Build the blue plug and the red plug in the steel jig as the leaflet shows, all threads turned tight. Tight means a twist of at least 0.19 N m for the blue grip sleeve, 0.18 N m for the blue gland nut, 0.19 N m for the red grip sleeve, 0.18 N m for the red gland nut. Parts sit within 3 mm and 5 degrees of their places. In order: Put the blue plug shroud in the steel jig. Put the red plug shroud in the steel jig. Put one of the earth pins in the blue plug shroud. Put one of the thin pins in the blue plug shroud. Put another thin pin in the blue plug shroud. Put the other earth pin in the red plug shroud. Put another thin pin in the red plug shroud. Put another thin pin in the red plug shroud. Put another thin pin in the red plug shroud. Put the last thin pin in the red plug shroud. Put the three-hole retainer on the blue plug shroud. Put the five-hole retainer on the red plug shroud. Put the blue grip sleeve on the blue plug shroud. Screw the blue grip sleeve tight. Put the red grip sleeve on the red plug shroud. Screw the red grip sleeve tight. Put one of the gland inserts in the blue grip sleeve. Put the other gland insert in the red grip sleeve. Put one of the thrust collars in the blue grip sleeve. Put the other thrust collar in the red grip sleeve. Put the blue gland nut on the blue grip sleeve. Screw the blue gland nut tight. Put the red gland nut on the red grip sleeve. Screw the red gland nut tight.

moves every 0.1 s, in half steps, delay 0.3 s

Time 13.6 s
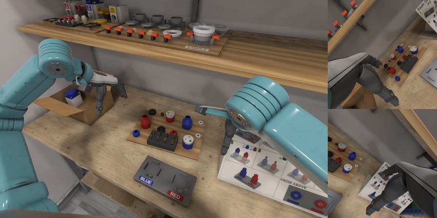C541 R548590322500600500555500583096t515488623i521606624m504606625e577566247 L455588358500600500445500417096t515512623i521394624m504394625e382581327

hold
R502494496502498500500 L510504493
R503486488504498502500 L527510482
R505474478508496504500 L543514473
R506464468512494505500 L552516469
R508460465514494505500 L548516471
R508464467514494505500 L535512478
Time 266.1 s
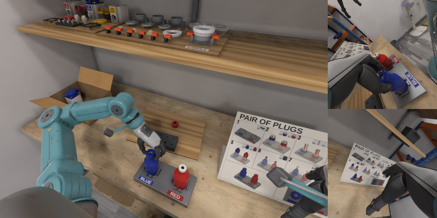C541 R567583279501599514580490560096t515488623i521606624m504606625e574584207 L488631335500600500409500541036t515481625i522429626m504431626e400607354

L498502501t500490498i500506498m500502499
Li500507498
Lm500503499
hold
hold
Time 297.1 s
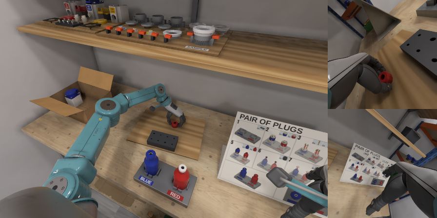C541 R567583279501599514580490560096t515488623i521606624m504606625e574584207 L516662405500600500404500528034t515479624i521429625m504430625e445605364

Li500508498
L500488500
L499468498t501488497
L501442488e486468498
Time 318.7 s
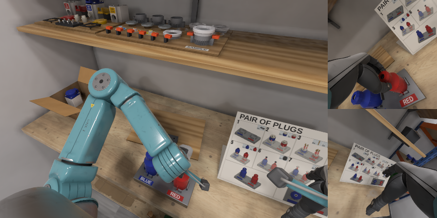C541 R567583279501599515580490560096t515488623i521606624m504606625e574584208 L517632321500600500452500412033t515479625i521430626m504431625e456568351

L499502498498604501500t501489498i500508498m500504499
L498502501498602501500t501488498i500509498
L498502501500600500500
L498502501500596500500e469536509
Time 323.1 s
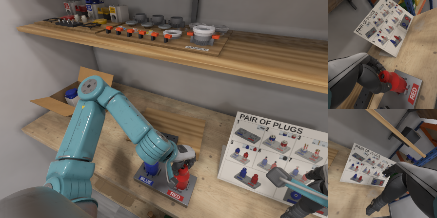C541 R567583279501599515580490560096t515488623i521606624m504606625e574584208 L517632321500600500409500458033t515478624i521430626m504431625e439580360

L498500501500600500500
L500500500500600500500
L500500500500602500500
L498500501499604498500e547510505
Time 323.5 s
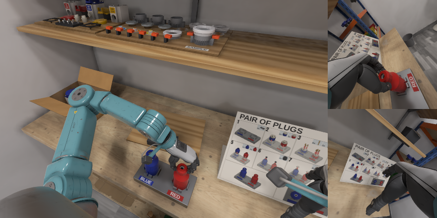C541 R567583279501599515580490560096t515488623i521606624m504606625e574584208 L516632321499600500404499529032t515478624i521430626m504431625e430590362

L498500501499606498500
L500500500500606500500
L500500500500606500500e589500494
L500500500500604500500t500489498i500510498
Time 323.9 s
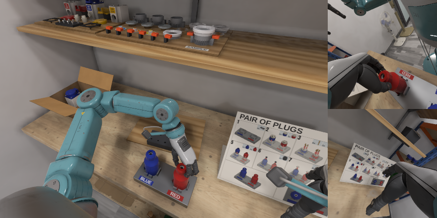C541 R567583279501599514580490560096t515488623i521606624m504606625e574584208 L516632321500600500449500586032t515478625i521430626m504431625e439593363

L500500500502604499500t500495499i500504499m500501500
L500500500502602499500t500501500i500499500m500499500e589498476
L500500500500570500500t500501500
L500500500500526500500t500502500i500498500m500498500
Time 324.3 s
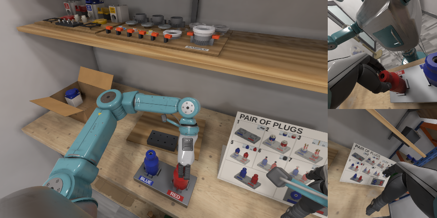C541 R567583279501599514580490560096t515488623i521606624m504606625e574584208 L516632321500600500522500598033t515478625i521429626m504431625e458594361

L498500501502472499500t500502500i500498500m500498500
L498500501503428501500t500504500i500495500m500495500
L498500501500402500500t500505500i500494500m500493500e415498522
L500500500500396500500i500496500
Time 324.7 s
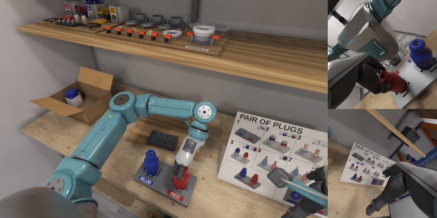C541 R567583279501599514580490560096t515488623i521606624m504606625e574584208 L516632321500600500543500590038t515481625i521427626m504428625e463593359

L499500498500396500500t500502500
Re501500502 L499500498499396498500e409494505
L500500500499396498500
L502498499499396498500
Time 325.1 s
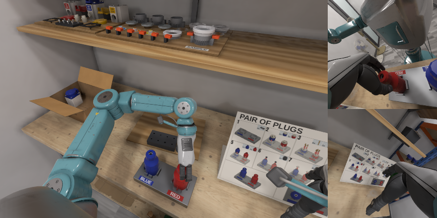C541 R567583279501599514580490560096t515488623i521606624m504606625e574584208 L516633321499600501473499596048t515485625i521422626m504422625e446593363

L501500497497398499500
L501500497497402499500e469480491
L502500499498404501500
L503500501500402500500
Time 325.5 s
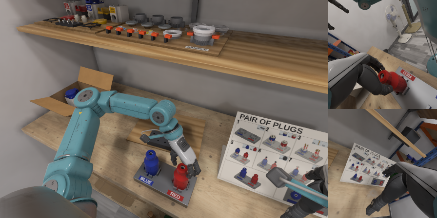C541 R567583279501599514580490560096t515488623i521606624m504606625e574584208 L516633321500600501415500552048t515485625i521422626m504422625e431591363

L503498501500400500500
L502498499500398500500e560442486
L503498501499396498500
L503500501501394497500e596430463
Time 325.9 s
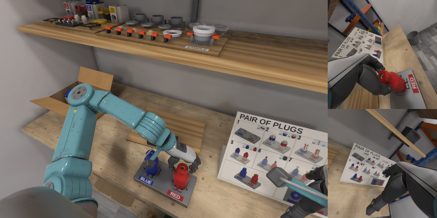C541 R567583279501599514580490560096t515488623i521606624m504606625e574584208 L516633321499600500401499485048t515485625i521422626m504422625e433585361

L503500501500394500500t500494500i500506500m500505500
L503500501500394500500
L500500500500418500500t500494500i500507500m500505500
L500500500500458500500t500495500i500507500m500505500
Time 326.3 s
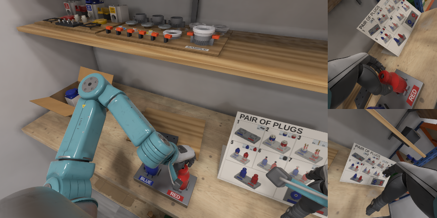C541 R567583279501599514580490560096t515488623i521606624m504606625e574584208 L517632321500600500439500421046t515484625i521423626m504423625e452571354

L500500500500488500500t501500500i500507500m500505500
Li500502499m500505500
Lm500505500
Lm500502500
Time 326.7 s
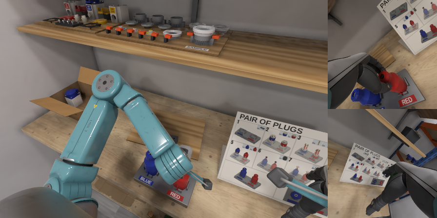C541 R567583279501599514580490560096t515488623i521606624m504606625e574584208 L517632321500600500472500404035t514480625i521430626m504430625e462567349

Lt500493499i500506499m500500499
Lt501489498i500509499m500501499
L500500500500522500500t501483496i499512497m500504498e479500508
L499500498500562500500t502474493i499518495m500508497
L497500499500592500500t502471492i499521494m500509497
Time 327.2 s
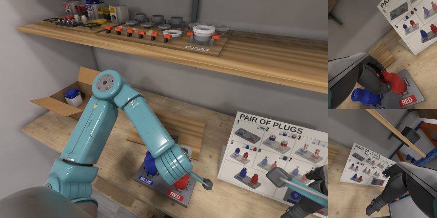C541 R567583279501599514580490560096t515488623i521606624m504606625e574584208 L517632321500600500472500404034t515481625i521431625m504431625e462567349

L497500499500602500500t502471491i499522493e401556547
L498500501498604501500t503469490i499523492m500509497
L499500498498604501500t503465488i499525491m501510497
L498500501500594500500t504462486i499527490m501512496e427556519
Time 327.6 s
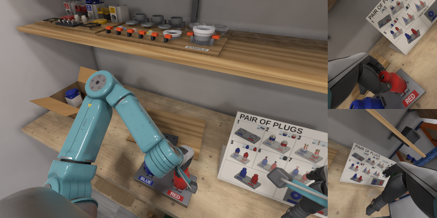C541 R567583279501599515580490560096t515488623i521606624m504606625e574584208 L517632321500600500431500427031t515479624i521432626m504433625e447574356

L498500501499574498500
L500500500498558501500
L500500500498552501500
L498500501500552500500
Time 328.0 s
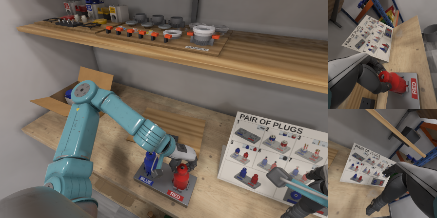C541 R567583279501599514580490560096t515488623i521606624m504606625e574584208 L517632321500600501401500489031t515478624i522432626m504433625e432586361

L498500501500552500500e498508501
L498500501500552500500
L500500500500552500500
L498500501500552500500
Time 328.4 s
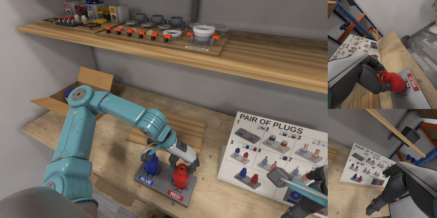C541 R567583279501599514580490560096t515488623i521606624m504606625e574584208 L516632321500600500404500527031t515478624i522432626m504433625e429590362

L498500501501554502500
L498500501503554501500
L500502500502552499500
L498500501500552500500e534500501
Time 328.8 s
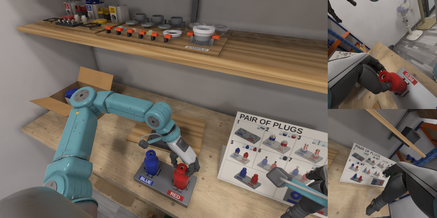C541 R567583279501599514580490560096t515488623i521606624m504606625e574584208 L516632321500600499420501560031t516478624i522432626m504433625e433592363

L498500501500554500500
L498500501500546500500t499462485i498528489m500510496
L498502501500532500500
L498500501503522501500t495463485m501509496
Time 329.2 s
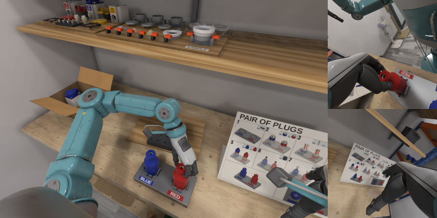C541 R567583279501599514580490560096t515488623i521606624m504606625e574584208 L516632321500600499448501585030t519478624i521431626m504434625e440592363

L500500500503520501500
L500500500500520500500t493463486i504529489
L500500500500498500500
Lt491463486i505530489
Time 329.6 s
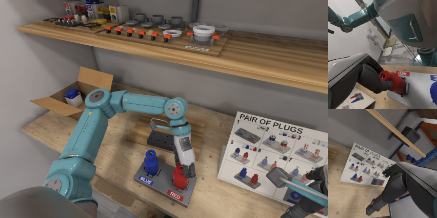C541 R567583279501599514580490560096t515488623i521606624m504606625e574584208 L516632321500600500467500595029t522477624i515431625m503435624e444593363

hold
Lt491463486m502510496
hold
Lt492468489i505529490m501509497
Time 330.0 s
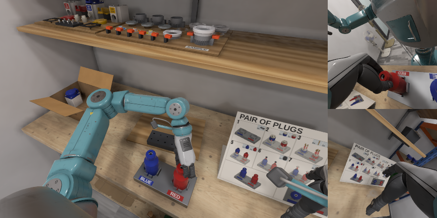C541 R567583279501599514580490560096t515488623i521606624m504606625e574584208 L516633321500600500467500595030t520478624i514431625m503434624e444593363

Lt496486497i503511498m501504499
Lt501500500i499500500m500499500
Lt500501500i499499500
Lt500501500i499499500m500498500
Lt499502500i500498500m500498500
Lt499504500i500496500m500496500
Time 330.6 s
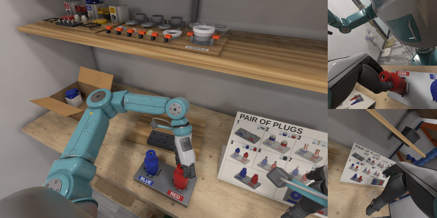C541 R567583279501599514580490560096t515488623i521606624m504606625e574584208 L516632321500600500468500595034t521480625i514429626m502432625e444593363

L500482500t497507499i502493499m501491500
L497460499t496504499
L486438489t497501500i504497500
L469428478t498500500i503499500m501497500e481470494
L446430464t499506500i504494500m501493500e465468493
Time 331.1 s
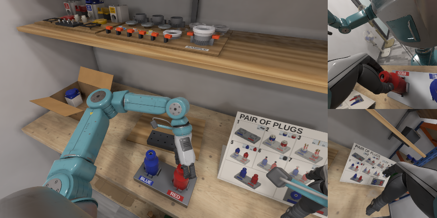C541 R567583279501599514580490560096t515488623i521606624m504606625e574584208 L516630321500600500468500595046t518485624i516423625m503425625e444592363

L429440453t499511500i503488500m501488500
L426456450i502490500
L433470455
L452486466
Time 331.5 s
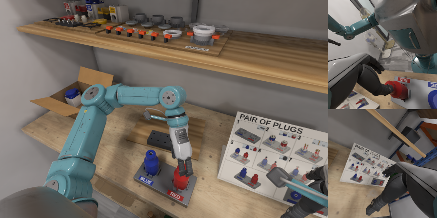C541 R567583279501599514580490560096t515488623i521606624m504606625e574584208 L508616315500600500468500595055t516489624i520418625m504418625e438586362

L470500479
L486506489
hold
hold
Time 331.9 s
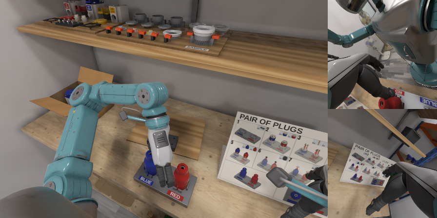C541 R567583279501599514580490560096t515488623i521606624m504606625e574584208 L496611307500600500468500595071t515496624i521410625m504410625e431586361

hold
hold
hold
hold
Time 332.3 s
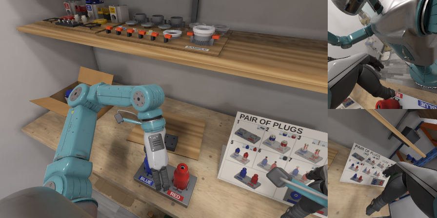C541 R567583279501599514580490560096t515488623i521606624m504606625e574584208 L494611306500600500468500595071t515496624i521410625m504410625e431587361

hold
hold
hold
hold
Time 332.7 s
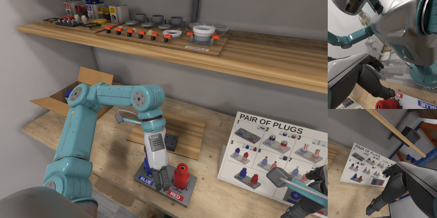C541 R567583279501599514580490560096t515488623i521606624m504606625e574584208 L494611306500600500468500595071t515496624i521410625m504410625e431587361

hold
hold
hold
hold
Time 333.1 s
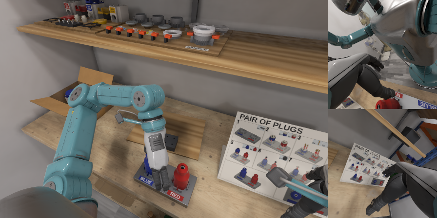C541 R567583279501599514580490560096t515488623i521606624m504606625e574584208 L494611306500600500468500595071t515496624i521410625m504410625e431587361

done
